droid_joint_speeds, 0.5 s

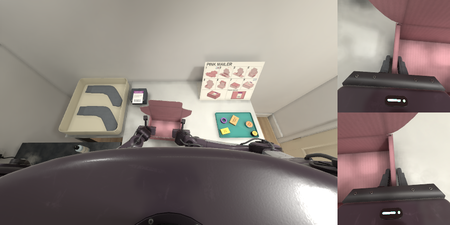R joints 21 26 -87 78 14 -55 79, 393 -86 21, 50 -8 -86, -9 -100 4, 20. L joints -2 24 -48 80 13 -41 38, 416 140 21, 51 0 -86, -8 -100 -4, 20. Torso joints 945. Base. Head 0 63. Camera 113 0 856, 45 0 -89, 0 -100 0

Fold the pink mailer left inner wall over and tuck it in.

[0.04, 0.24, 0.06, 0.59, 0.05, -0.37, -0.12, 0.71, -0.11, 0.24, 0.02, 0.58, 0.04, -0.32, -0.05, 0.79, 0.001, 0.000, 0.000, 0.000, 0.00, 0.00]
